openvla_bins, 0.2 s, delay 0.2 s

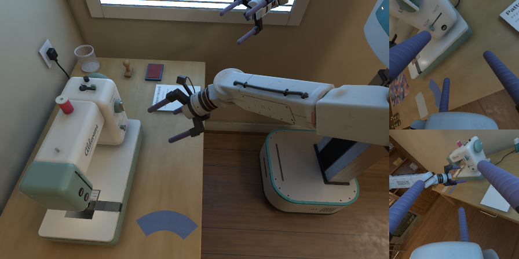R 143 -362 805, -70 62 -36, -71 -66 25, 116. L -90 -29 759, -76 33 56, 38 -47 79, 116. Camera 775, 2 -57 -82

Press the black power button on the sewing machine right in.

128 128 128 128 128 128 255 128 127 128 128 128 128 254
